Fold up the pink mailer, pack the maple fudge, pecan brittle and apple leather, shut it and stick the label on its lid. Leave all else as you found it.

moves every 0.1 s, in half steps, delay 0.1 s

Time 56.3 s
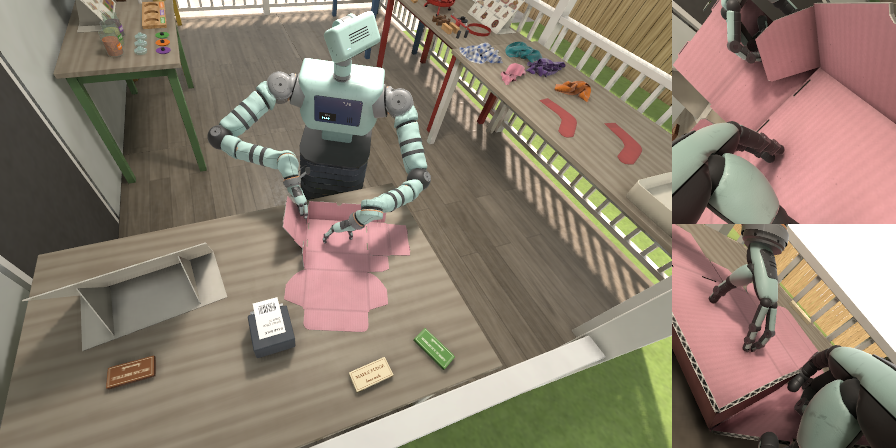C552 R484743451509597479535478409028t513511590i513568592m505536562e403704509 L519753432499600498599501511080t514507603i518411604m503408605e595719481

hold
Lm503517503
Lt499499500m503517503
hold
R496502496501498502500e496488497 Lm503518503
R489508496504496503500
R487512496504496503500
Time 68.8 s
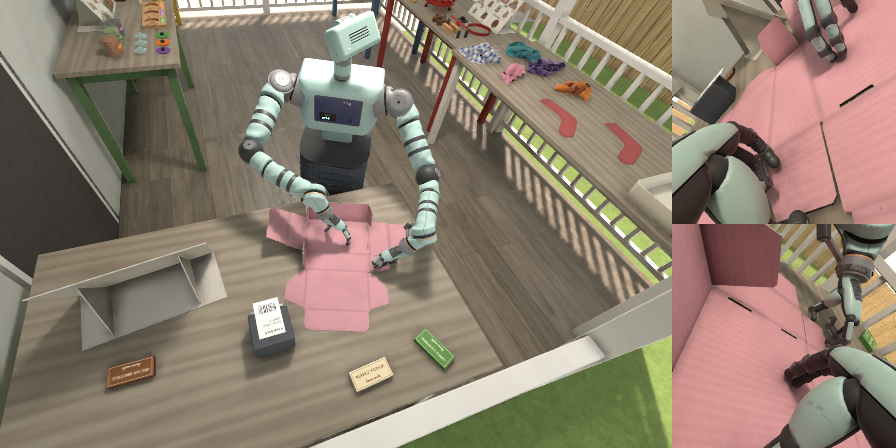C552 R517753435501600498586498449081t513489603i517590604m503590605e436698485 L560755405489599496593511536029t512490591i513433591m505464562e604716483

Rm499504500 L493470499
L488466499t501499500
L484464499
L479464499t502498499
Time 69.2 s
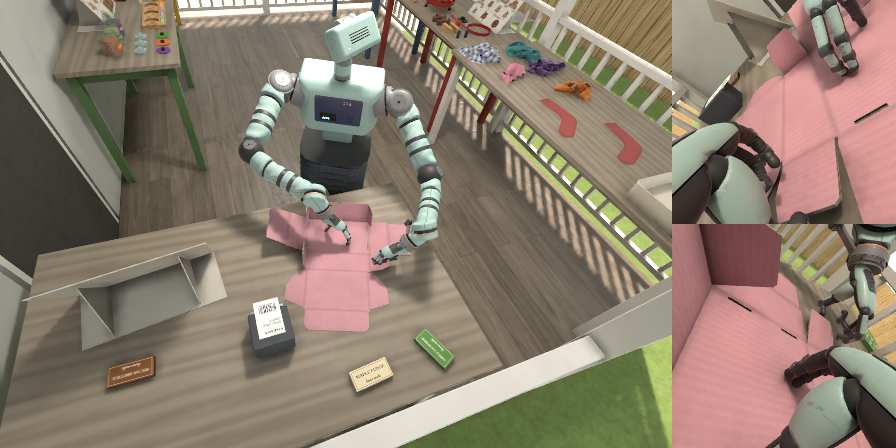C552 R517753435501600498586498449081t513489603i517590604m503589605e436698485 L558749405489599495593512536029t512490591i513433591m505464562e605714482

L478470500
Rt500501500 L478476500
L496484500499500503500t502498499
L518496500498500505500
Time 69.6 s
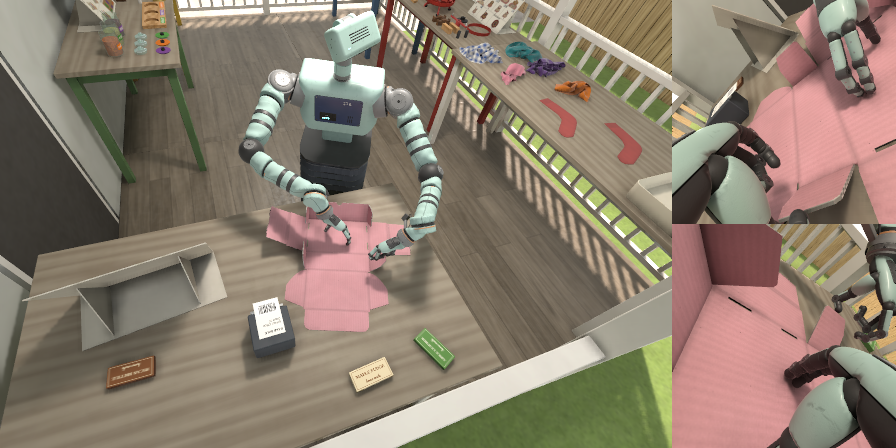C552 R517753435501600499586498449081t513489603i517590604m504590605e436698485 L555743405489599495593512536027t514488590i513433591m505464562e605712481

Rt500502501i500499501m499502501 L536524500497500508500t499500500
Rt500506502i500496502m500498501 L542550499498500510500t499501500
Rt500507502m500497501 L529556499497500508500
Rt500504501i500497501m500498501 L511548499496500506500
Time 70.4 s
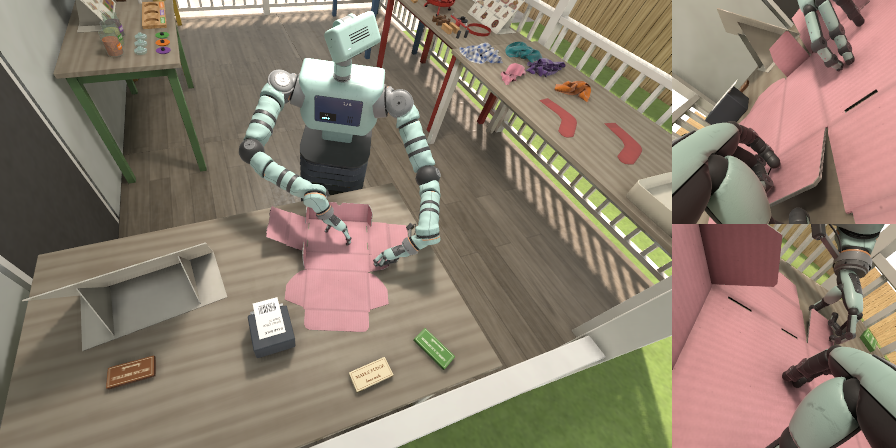C552 R518753435501600499586499449081t512491604i517586605m504589604e436698485 L559755405480598492591521535027t513488590i513433591m505464562e605718485

Ri500501499 L471470501489500501500
Rt500499500 L468448503479500499500
L458444506475504499500
Ri500501500 L447454507475510499500
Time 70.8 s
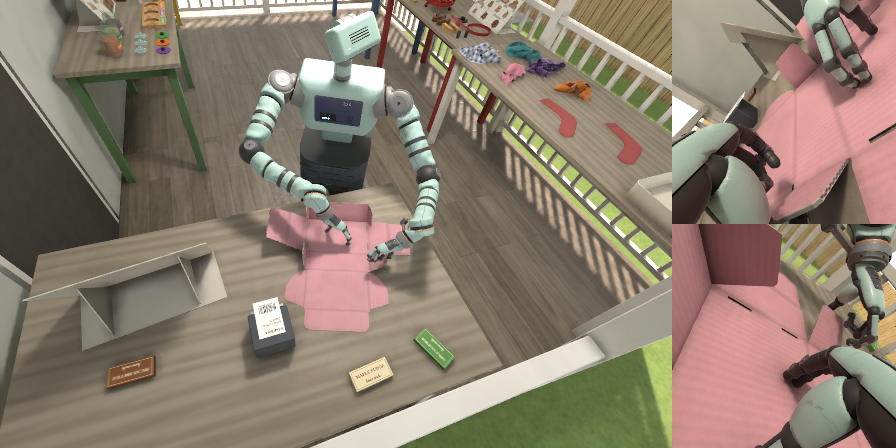C552 R518753435501600499586499449081t513491604i517587604m504589604e437698485 L552747405481596482591524532028t513489590i513433591m505464562e605719486

L436470506477518498500
Ri500501500 L429486507480522497500t499501500
L428504507489520496500
L431520506496518497500
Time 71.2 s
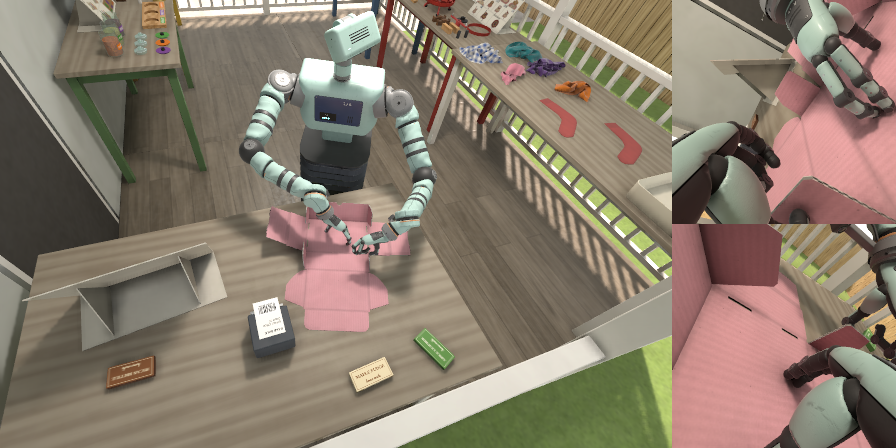C552 R518753435501600499586499449081t512491604i517588604m503589604e437698485 L537741406479593469595526515028t513489590i513433591m505464562e602720485

L445534503499510498500
Rt500501501i500499501 L461540502
Rt500505501i500496501m500498502 L474542502
Rt500508502i500494502m500497502 L487534500t501500500
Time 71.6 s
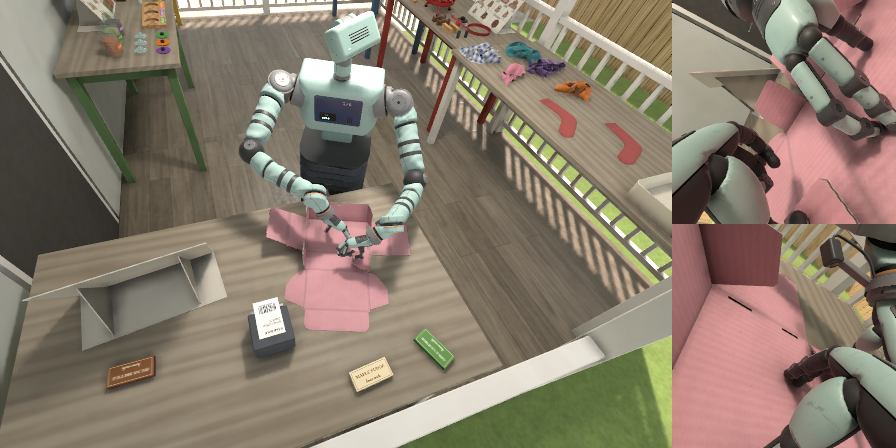C552 R518753435501600499586499449081t512491604i517588605m503589604e437698485 L526750407478593470596525509029t512490591i513433591m505464562e592723483

Rt500505502i500497501m500498502 L509494500
Rt500502501i500501500 L531454500500498500500t501499500
Rt500501500 L555448497501494502500
Rt501500500i500502500m500499502 L570456496504490504500
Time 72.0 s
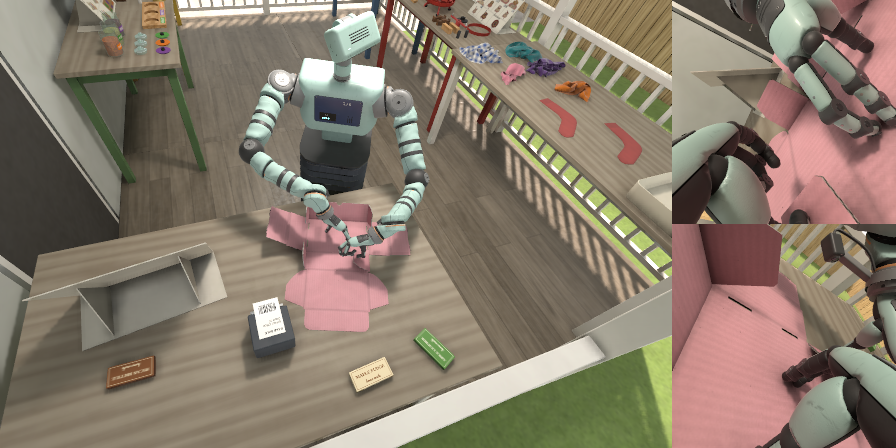C552 R517753435501600499586499449081t512492604i517586605m503590604e437698485 L530745407479593469596525510028t513489591i513433591m505464562e594722483

L573464508514490506500
Rt500499500 L573474521526494507500
Ri500502500 L570482536530492507500
Rm500500501 L563486549530486507500e555494533
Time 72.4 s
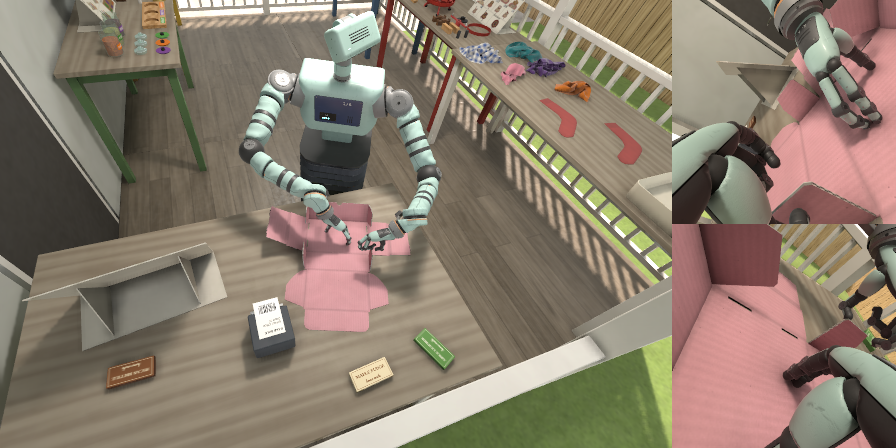C552 R517753435501600499586499449081t512491604i517587605m504589604e437698485 L546738411476595480594528520028t513489591i513433591m505464562e606718485

L552494559522478504500e558506549
Rt500499500 L539502563513470500500
L531506565508464498500
L527508562505464497500
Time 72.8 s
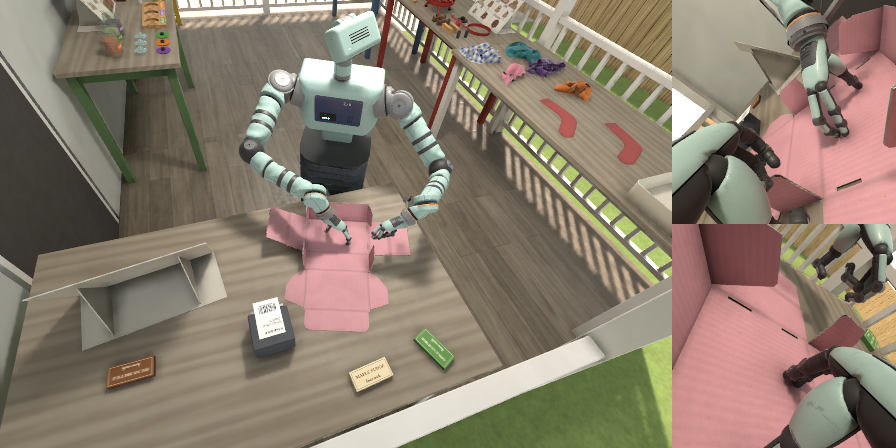C552 R518753435501600499586499449081t512491604i517587605m503589604e437698485 L557737424478597489587525542028t513489591i513433591m505464562e619718496

L523510563504466496500
L520512562504464496500e534506563
L515518560504464496500e524514560
L511526557506466495500e514518554
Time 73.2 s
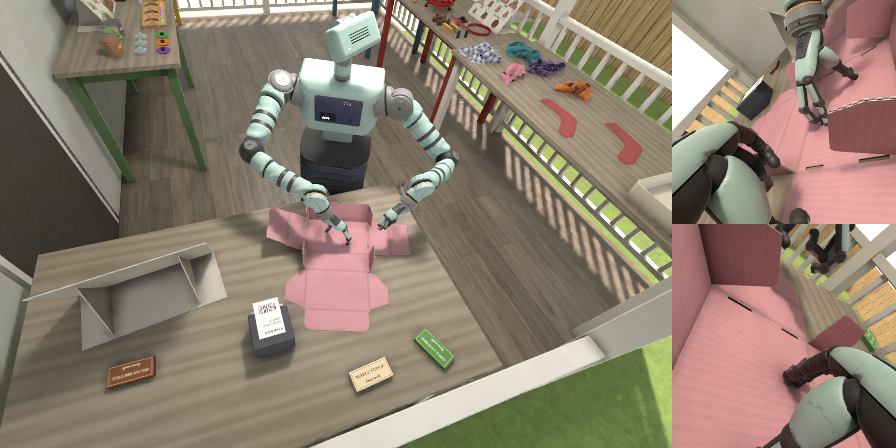C552 R518753435501600499586499449081t512491604i517587605m503589604e437698485 L562740438484598486572521566028t513489591i513433591m505464562e630719512

L504532552508466494500
L498540546508464494500
L496550531507464496500
L496554518507468496500
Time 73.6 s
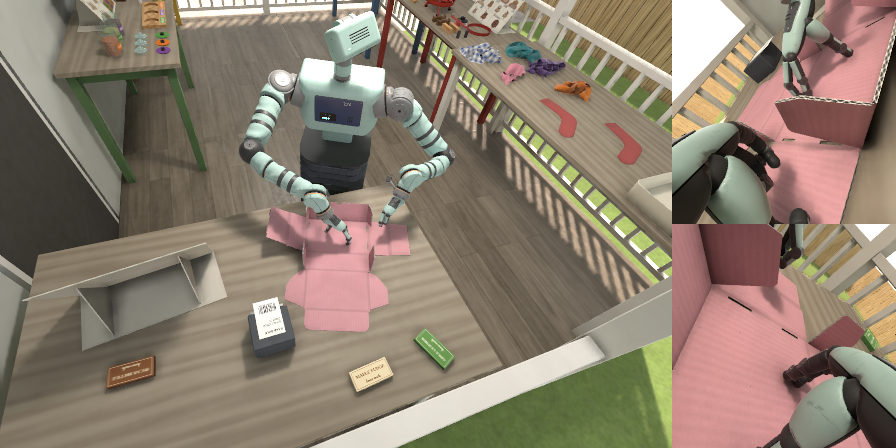C552 R518753435501600499586499449081t512491604i517587605m503589604e437698485 L563748449492599487552515584028t513489591i513433591m505464562e631725522

L496534506505482497500
hold
L500500500
hold
L500500500
hold
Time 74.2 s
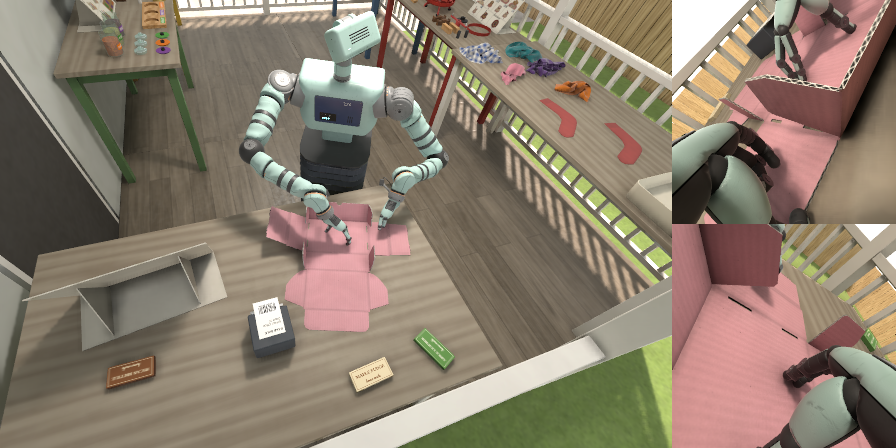C552 R518753435501600499586499449081t512491604i517587605m503589604e437698485 L562754451495599489542512590028t513489591i513433591m505464562e626730526

L500502500
hold
hold
hold
L498508496
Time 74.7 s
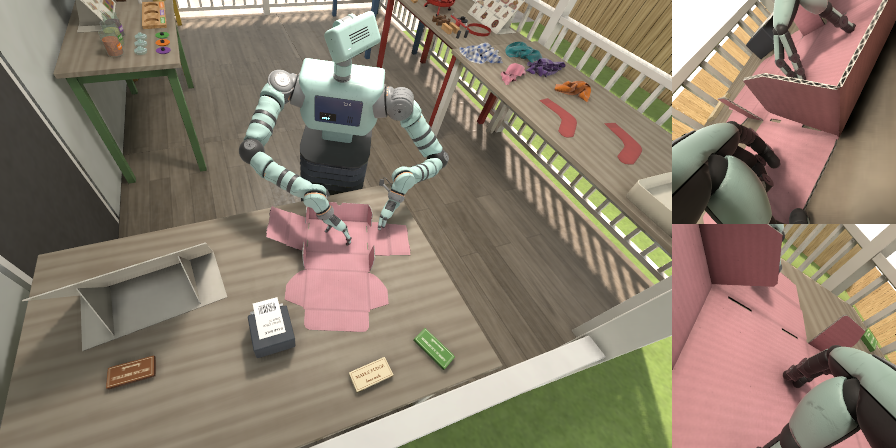C552 R518753435501600499586499449081t512491604i517587605m503589604e437698485 L562754451495599489542512590028t513489591i513433591m505464562e626731526

L497516495501498497500
L498512492
L499504489500500500500
L500504491
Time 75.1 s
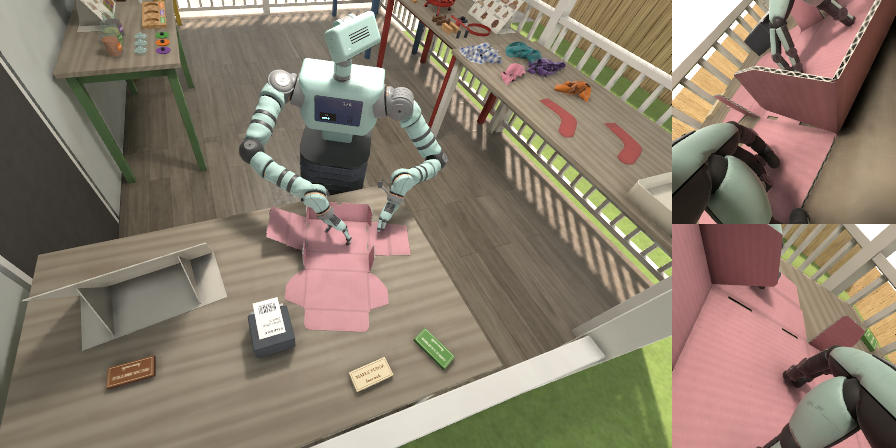C552 R518753435501600499586499449081t512491604i517587605m503589604e437698485 L562756449496599490542511590028t513489591i513433591m505464562e625731525

Lt499501500
L500498496t499500500
L501494497
L501496506t498499500
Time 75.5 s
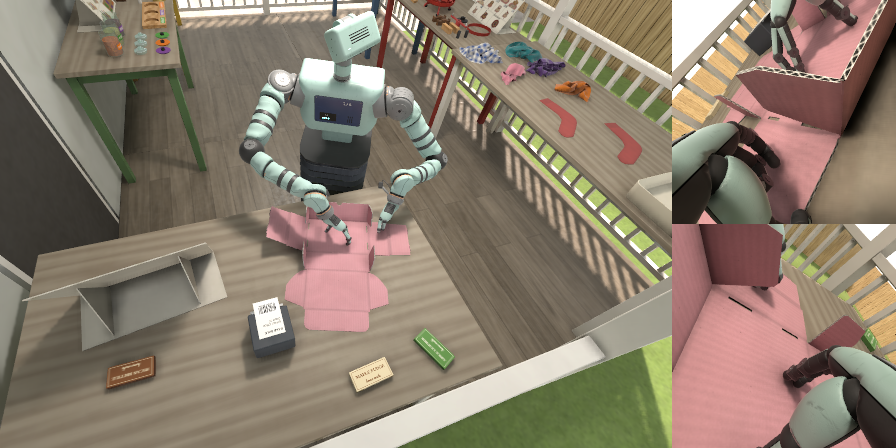C552 R518753435501600499586499449081t512491604i517587605m503589604e437698485 L562756449496599490542511590029t514490591i513433591m505464562e625731524

L502502513
L499506507t499500500
L499508498
L500506491
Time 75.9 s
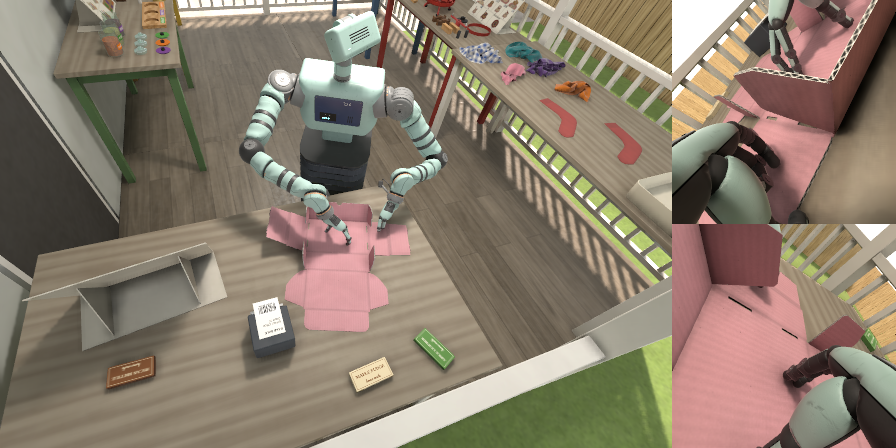C552 R518753435500600499586499449081t512491604i517587605m503589604e437698485 L562756450496599489542511590028t512489591i513433591m505464562e625731526

L501506488t501500500
L502506490
L499502494
L497492495
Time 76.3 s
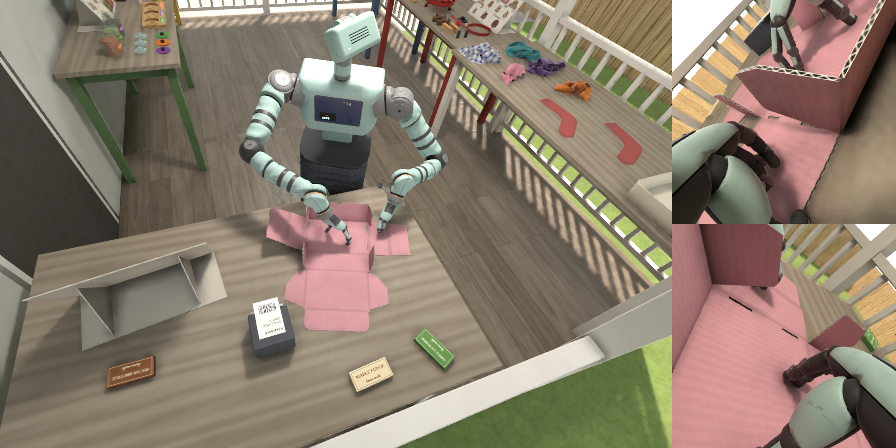C552 R518753435500600499586499449081t512491604i517587605m503590604e437698485 L562756449496599490542511590028t513489591i513433591m505464562e625731525

L496480496
L492472497496500502500
L490470498495500503500t500498499
L487470497493500504500
